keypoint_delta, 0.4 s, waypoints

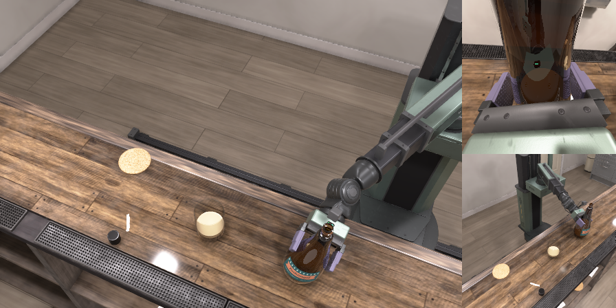R 184 1049 488, -48 29 -83, -87 -28 40, 89. Camera 2129, -1 79 61, 100 1 0

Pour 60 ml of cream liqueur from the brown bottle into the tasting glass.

R501500499490496504508500496
